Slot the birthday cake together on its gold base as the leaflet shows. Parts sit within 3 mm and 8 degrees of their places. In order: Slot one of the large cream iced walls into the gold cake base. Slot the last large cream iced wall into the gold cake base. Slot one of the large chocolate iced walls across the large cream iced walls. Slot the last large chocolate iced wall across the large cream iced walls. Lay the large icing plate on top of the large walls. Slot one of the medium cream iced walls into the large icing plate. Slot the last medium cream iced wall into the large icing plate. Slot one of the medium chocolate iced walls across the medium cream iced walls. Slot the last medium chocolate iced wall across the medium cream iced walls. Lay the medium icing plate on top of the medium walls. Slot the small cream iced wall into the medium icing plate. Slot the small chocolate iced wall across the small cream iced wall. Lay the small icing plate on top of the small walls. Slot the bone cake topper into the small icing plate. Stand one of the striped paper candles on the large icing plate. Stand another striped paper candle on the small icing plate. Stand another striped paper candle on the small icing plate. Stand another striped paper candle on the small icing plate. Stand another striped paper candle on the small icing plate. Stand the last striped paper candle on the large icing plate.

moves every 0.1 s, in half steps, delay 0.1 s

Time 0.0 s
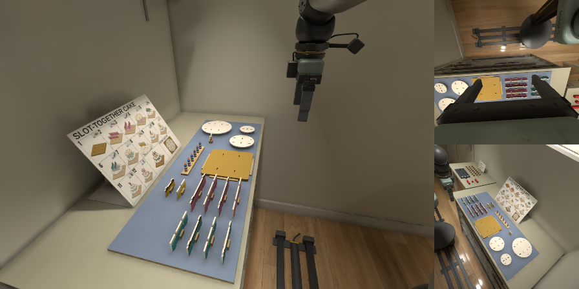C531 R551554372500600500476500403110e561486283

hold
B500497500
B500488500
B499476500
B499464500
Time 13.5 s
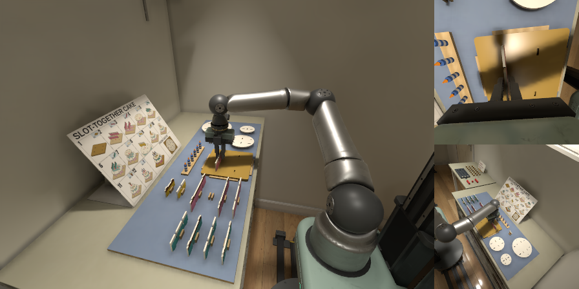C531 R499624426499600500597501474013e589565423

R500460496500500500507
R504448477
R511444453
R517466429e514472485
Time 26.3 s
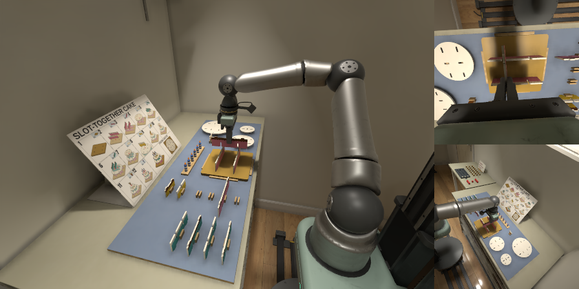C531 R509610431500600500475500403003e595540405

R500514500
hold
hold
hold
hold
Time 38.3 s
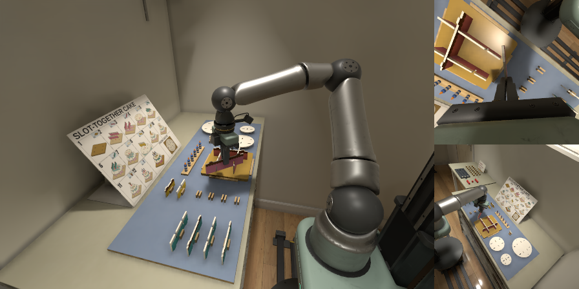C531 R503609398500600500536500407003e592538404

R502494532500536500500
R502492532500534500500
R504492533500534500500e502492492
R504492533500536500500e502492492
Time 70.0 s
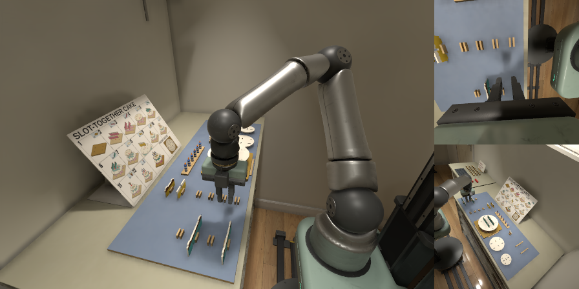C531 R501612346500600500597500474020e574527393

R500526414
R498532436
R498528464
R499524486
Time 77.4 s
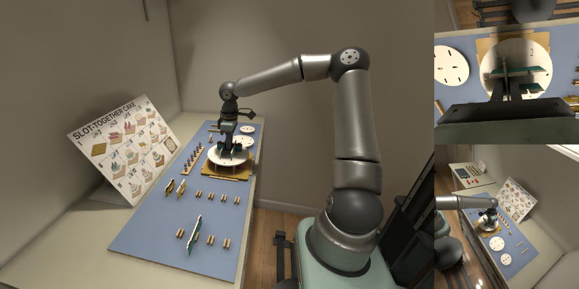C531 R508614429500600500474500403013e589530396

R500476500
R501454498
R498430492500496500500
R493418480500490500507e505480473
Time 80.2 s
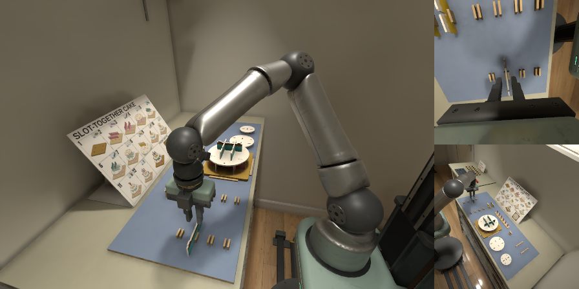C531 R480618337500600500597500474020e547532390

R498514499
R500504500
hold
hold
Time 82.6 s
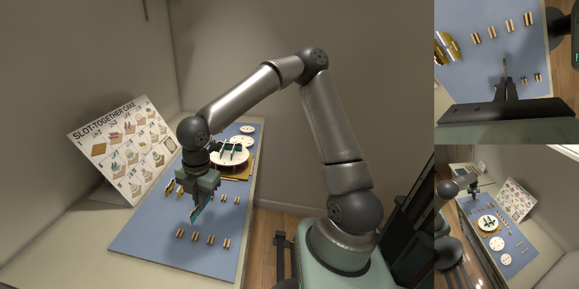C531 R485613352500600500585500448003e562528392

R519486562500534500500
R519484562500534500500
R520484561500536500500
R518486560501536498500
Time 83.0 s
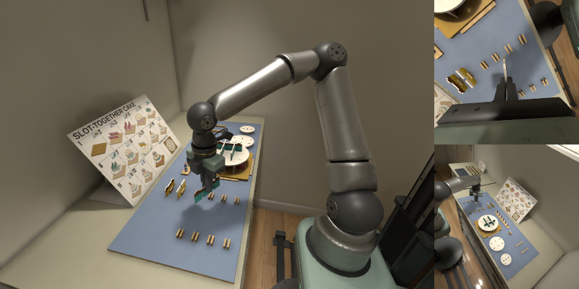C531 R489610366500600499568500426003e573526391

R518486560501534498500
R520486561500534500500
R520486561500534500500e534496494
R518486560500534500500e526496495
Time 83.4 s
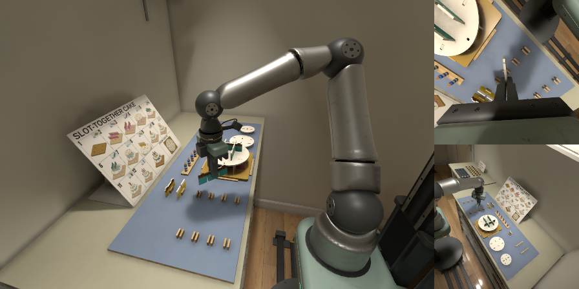C531 R493607378500600499549500413003e579524389

R518486560501536498500e524494491
R520484561501536498500e522494490
R520484561500534500500e520494491
R520486561500534500500e517494491
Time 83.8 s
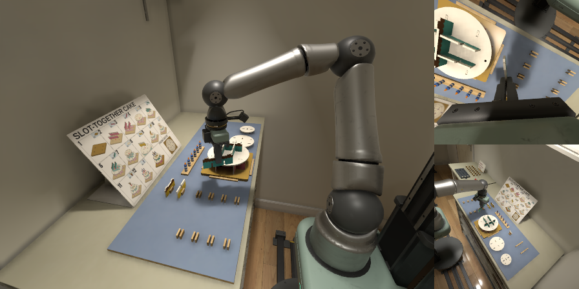C531 R498603393500600499520499402003e585523387

R519486562500536500500e514496492
R521484563500536500500e511498493
R522484564501534498500e510498494
R521486563501532498500e505500499
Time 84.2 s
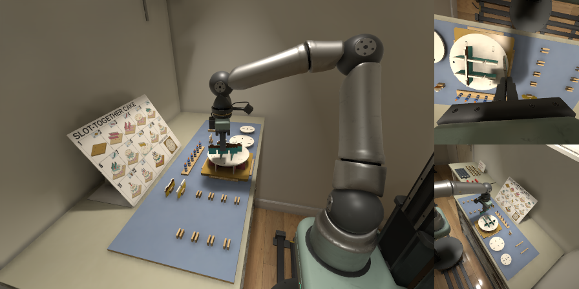C531 R502600408500600499492499400003e588523386

R516498556500530500500e503502502
R513510545502524501500e501504505
R508518526502512501500
R504520509500504500500
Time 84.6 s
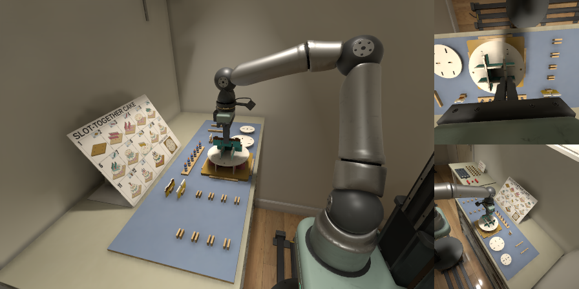C531 R505601417500600500475500403003e589524387

hold
R498504499
hold
hold
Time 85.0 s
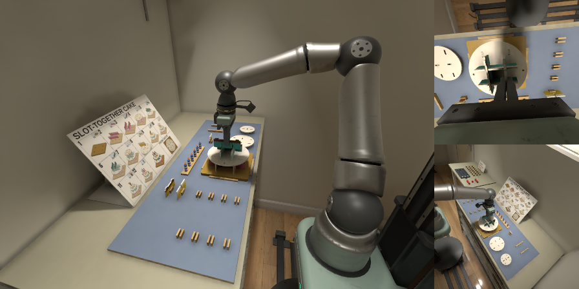C531 R505603417500600499475499403003e588524387

R503508499
R503516499502500501500
R500520500
R499520502
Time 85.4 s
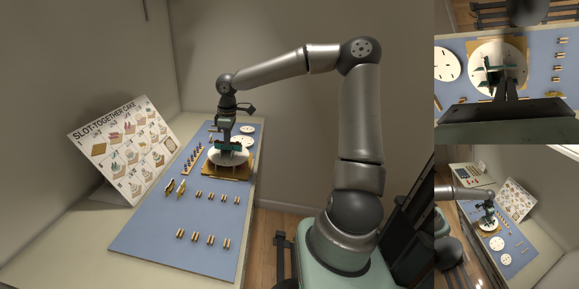C531 R506605417499600500475500403003e588524388

R499518502
R499514502
R499510502
R501510503
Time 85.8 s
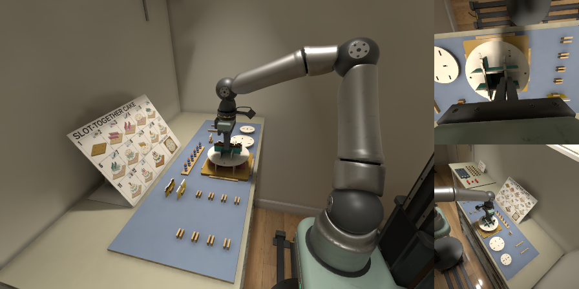C531 R506608418499600500475500403003e588525389

R502508501
R500508500
R500506500
hold
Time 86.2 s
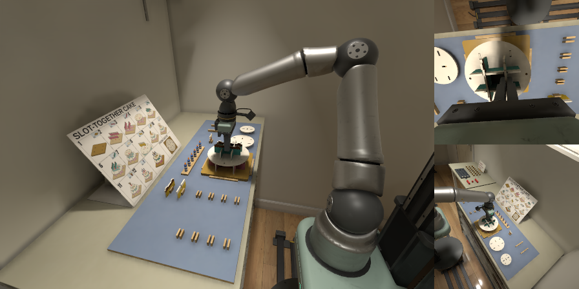C531 R506610418499600500475500403003e588525389

hold
R499512502
R499522502
R499520502
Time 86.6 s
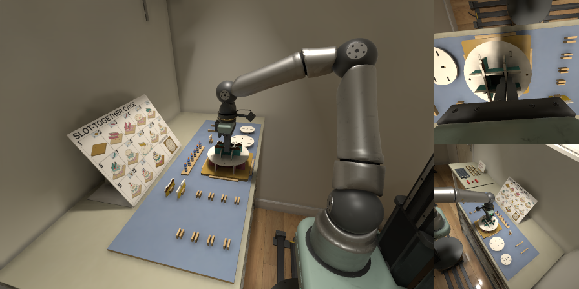C531 R506612418500600500475500403003e587525390

R499514502
R500508500
R500506500500500500510
hold
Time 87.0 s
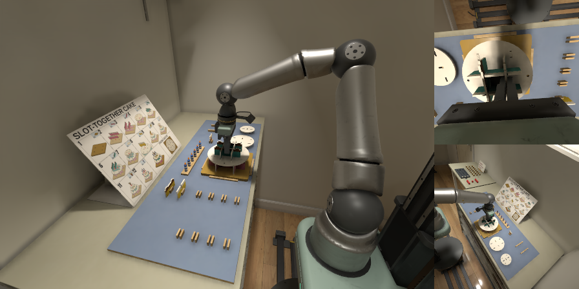C531 R506613418499600500475500403003e587526390

hold
hold
R500496500
R500478500e505496496
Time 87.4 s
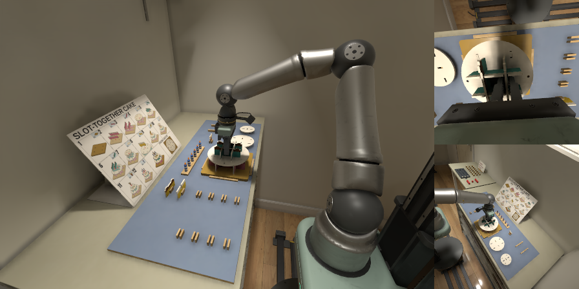C531 R506613418499600500475500403013e587526390

R501458503502500501521e511492490
R507446523502500508500
R516446547503500518500
R525472571507500527500
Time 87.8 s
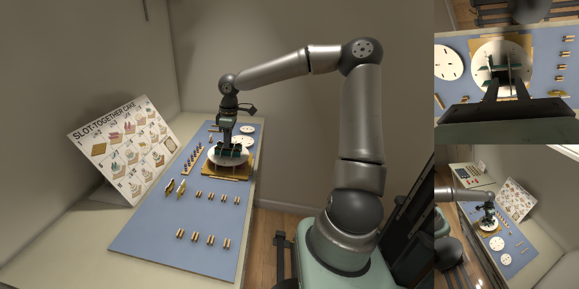C531 R507604422495600502475500403034e590524388

R531500586508500533500
R535514590507500535500e581540525
R535520590509502536500e580552529
R531532588510502534500e576560533
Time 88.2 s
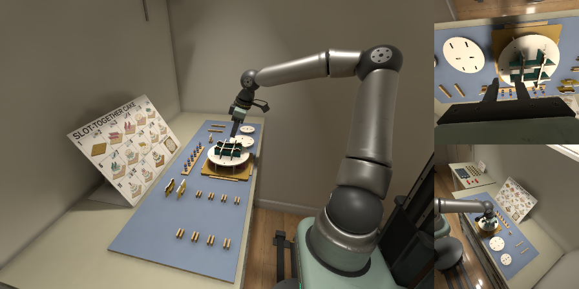C531 R515604443467594508474499403034e610532392

R531544586510500534500
R530552583509500531500
R528554577508500530500
R523554563506500525500
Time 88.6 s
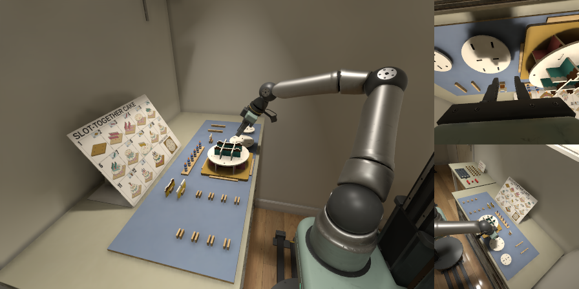C531 R521615461445582514475499403034e625549401

R519554546506500517500
R509540524504500509500
R504528509
R500514500
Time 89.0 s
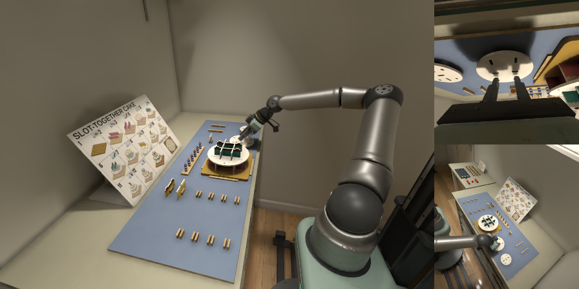C531 R524624468438577516475500403034e630559404

hold
hold
R500500500499500502500
hold
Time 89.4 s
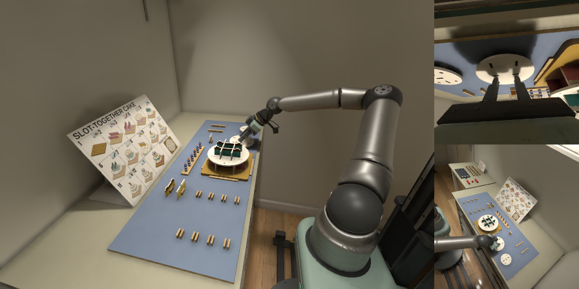C531 R524625468438577516475499403034e630560404

hold
R500502500
R502506501502502501500
R502510501
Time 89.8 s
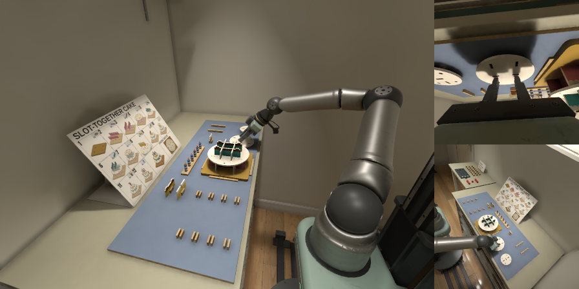C531 R524626468438576516474500403034e630560404

R502508501
hold
hold
R500502500500500500489
hold
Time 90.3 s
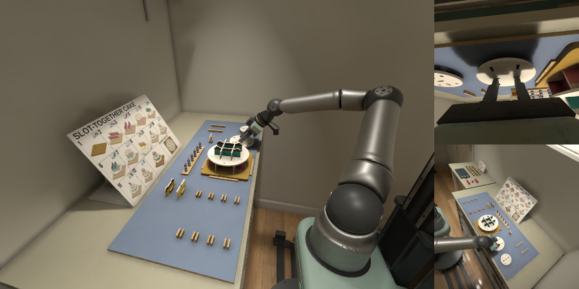C531 R524626468437576517474500403034e630560404

hold
hold
R500500500500500500493
R499480497
R496456491e500484488
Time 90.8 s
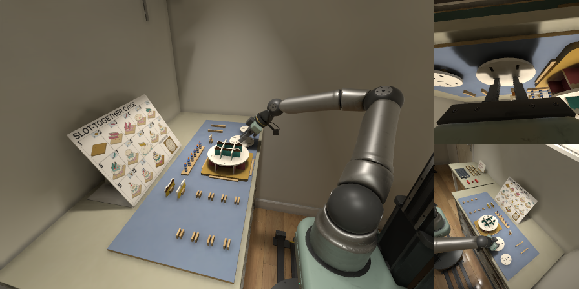C531 R524625468437576517474500403028e631559404

R487436471e497466477
R479424450e494450466
R472422434498500499504e493444461
R468430428
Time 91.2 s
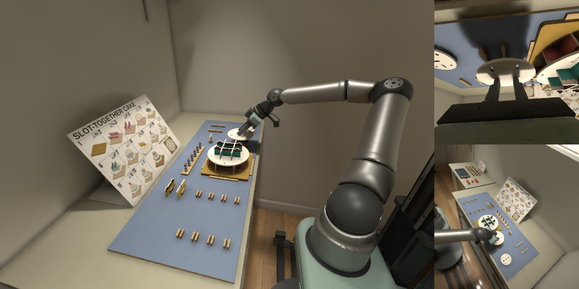C531 R520609458438576517474500404028e629549397

R464446420
R462464412500498500500
R458478406
R460486407
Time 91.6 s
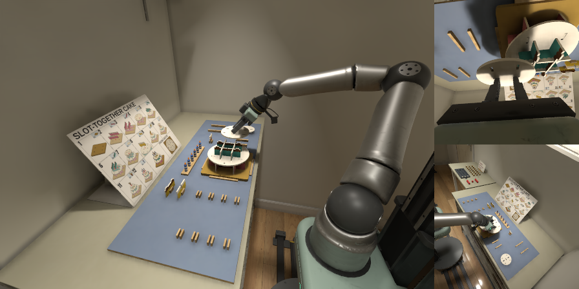C531 R511600439438577517474500403028e626537386

R465500419
R472512437
R485520463
R495522485
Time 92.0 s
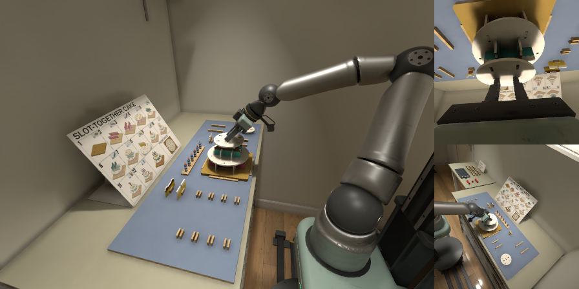C531 R505601425438577516474500403028e622530381

R499514497
hold
hold
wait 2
R501498503
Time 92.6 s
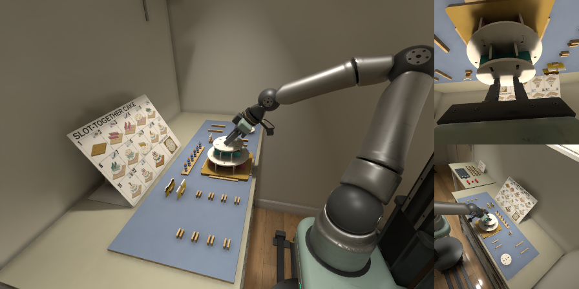C531 R505604424438577516474500403028e620530381

R502498504502498501500
R503504502
R502510501
R499506497
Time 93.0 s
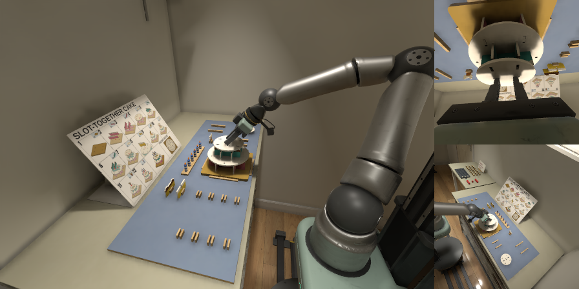C531 R506604425437576516475500403028e621530381

R499502495
R499502495
R499502495
R499502495
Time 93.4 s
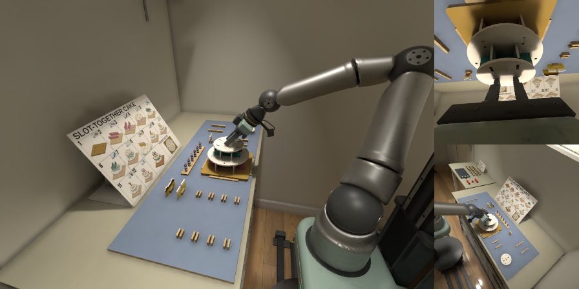C531 R505604424437576516475500403028e621530380

hold
R499502502
R500504504
hold
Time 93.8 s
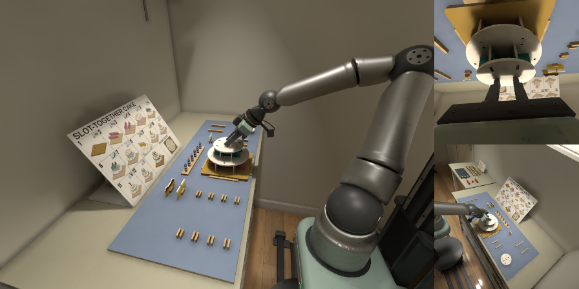C531 R505605424437576516475500403028e621530381

R501502503
hold
hold
R500502500500502500500
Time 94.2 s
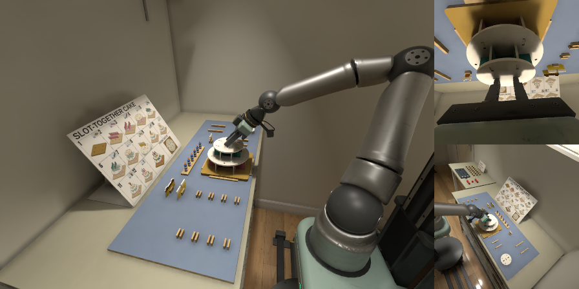C531 R505605424437576516475500403028e621530381

R500504500500504500500
R500504500
R502502501500500500510
R502502501500500500506
